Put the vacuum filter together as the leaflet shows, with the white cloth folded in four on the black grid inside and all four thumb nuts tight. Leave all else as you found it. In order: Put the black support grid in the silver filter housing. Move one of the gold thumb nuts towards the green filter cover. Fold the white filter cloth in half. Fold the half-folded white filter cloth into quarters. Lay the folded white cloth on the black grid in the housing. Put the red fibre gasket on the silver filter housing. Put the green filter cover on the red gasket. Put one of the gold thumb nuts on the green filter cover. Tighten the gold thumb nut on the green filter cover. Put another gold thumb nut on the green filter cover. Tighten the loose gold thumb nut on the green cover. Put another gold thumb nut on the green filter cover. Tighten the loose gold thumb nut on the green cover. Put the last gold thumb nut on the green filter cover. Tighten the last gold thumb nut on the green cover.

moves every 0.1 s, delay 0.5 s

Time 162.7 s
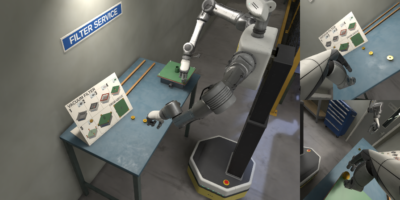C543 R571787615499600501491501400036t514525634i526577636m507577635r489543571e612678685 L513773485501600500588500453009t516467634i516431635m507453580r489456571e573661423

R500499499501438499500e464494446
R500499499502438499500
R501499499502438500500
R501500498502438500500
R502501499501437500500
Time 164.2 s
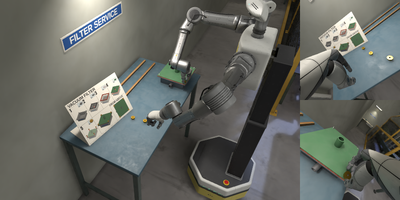C543 R571790615501600500541500591031t515527634i526574635m507576635r489543571e580674639 L513773485501600500588500453009t516467634i516431635m507453580r489456571e573661423

Rt501509499i500496499m500497499r500500499
Rt502519495i499492497m499493497r500500497
Rt503527491i498487495m499488494r500500497
Rt502526491i498486495r500500497
Rt502526491i497484495m500487495r500500497
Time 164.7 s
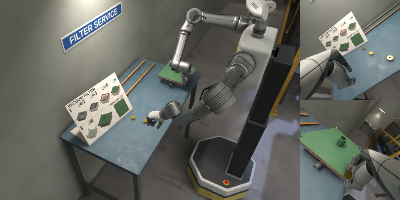C543 R571791615500600500538500592027t514526634i526569636m507569635r489543571e580675638 L513773485501600500588500453009t516467634i516431635m507453580r489456571e573661423

Rt502525492r500500497
Rt502525491r500500497
Rt502526491r500501497
Rt502526491r500501497
R500499500500507500500t502526490r500501497
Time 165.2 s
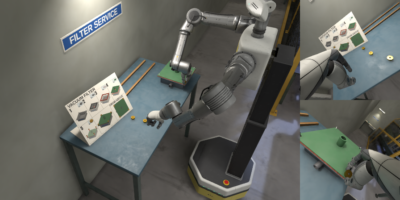C543 R571791614500600500538500592019t516532633i526568635m506567634r489543568e580675638 L513773485501600500588500453009t516467634i516431635m507453580r489456571e573661423

R500499500500519500500t502526491r500501498
R499499501500534500500t502526491
R499499501500548501500t502526491r500501499
R499499501500556501500t501525491r500501499
R500499501499559501500t501525491
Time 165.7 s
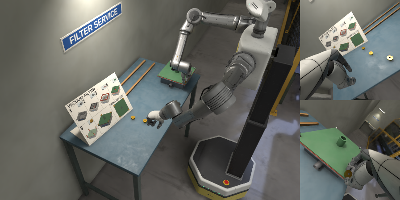C543 R571791615500600500538500592019t515531634i526567636m507566635r489545563e580676638 L513773485501600500588500453009t516467634i516431635m507453580r489456571e573661423

R500499502499559500500t501524491
R500499502499559500500t501524492i498485495
R500499502499559501500t501524492e527511542
R500499503499560501500t501524492m499488494
R500498503499560501500t501523492
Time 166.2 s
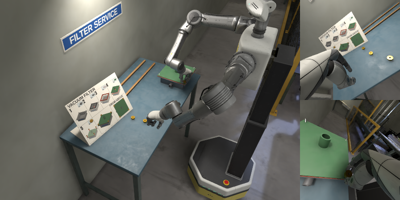C543 R571791615500600501585500552019t516532634i526567636m507567635r489546561e583683647 L513773485501600500588500453009t516467634i516431635m507453580r489456571e573661423

R501498503499560500500t501523493i497486495
R501499503499560500500t501522493m500488495
R502499503499560501500t501523492
R502498503500559501500t501522492
R502498502500559501500t500522493
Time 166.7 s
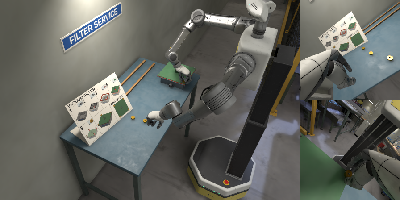C543 R571791615500600501583500444019t516532634i527567636m507567635r489546560e599690672 L513773485501600500588500453009t516467634i516431635m507453580r489456571e573661423

R502499502499560501500t500522492
R503498501499560501500t500522492
R503498500499559501500t500522493e482471487
R502498499499559501500t501523492e483490488
R502498500500560501500t501524492e496522497
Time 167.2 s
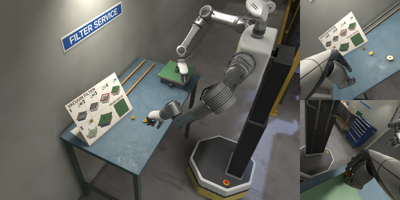C543 R571791615501600501504501400019t516532634i527567636m507567635r489546560e614689687 L513773485501600500588500453009t516467634i516431635m507453580r489456571e573661423

R503498501501559501500t501525491m499490495e508549504
R504498502502559500500t501525492i497489496m499491496
R504499501502559499500t501524492
R503499500501559500500t501523492i497486495m500489495e482547475
R502498499501559500500t501523492
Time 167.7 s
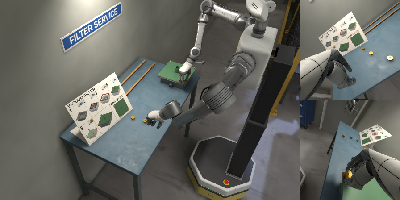C543 R571791615500600498411500455019t515530634i527565635m507566635r489546560e613681686 L513773485501600500588500453009t516467634i516431635m507453580r489456571e573661423

R502498500502554500500t501523492e480535469
R503498499502544500500t501524492i497487495e482524473
R502498499502529500500t500512497i498493498m499495498
R502498499501514500500t500499500i500499500m499500500
Ri500501500m500501500
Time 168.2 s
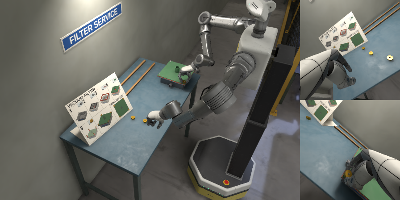C543 R571791615500600498416501554019t515531634i526567636m507566635r489546560e610707679 L513773485501600500588500453009t516467634i516431635m507453580r489456571e573661423

Rt500499500
Ri500500499m501500500
Rt500499500i500500499
Rt499496499i500503499m500503499
Rt499497500i499503500m500503499
